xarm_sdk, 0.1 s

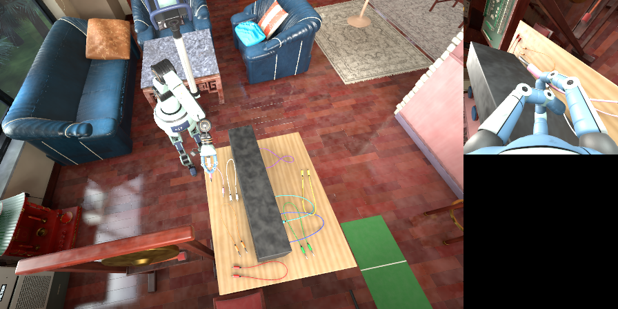R 687 71 244, 72 -28 -64, -64 11 -76, 12, tips 0 28 99, 6 4 146, -7 4 146. Base. Camera 1230 61 1254, -50 14 -86, 41 91 -9
arm.set_servo_cartesian([686.8, 70.9, 243.9, -130.0, -5.8, -106.7])
arm.set_gripper_position(74)
arm.move_thumb(0.0, 27.9, 99.3)
arm.move_index(6.2, 3.5, 145.5)
arm.move_middle(-6.7, 3.6, 145.5)
base.move(0.0, 0.0, 0.0)

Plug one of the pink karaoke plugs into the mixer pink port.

arm.set_servo_cartesian([685.7, 73.5, 303.1, -124.6, -6.7, -108.2])
arm.set_gripper_position(107)
arm.move_thumb(0.0, 27.9, 99.9)
arm.move_index(-11.1, 1.7, 135.5)
arm.move_middle(10.6, 1.7, 135.6)
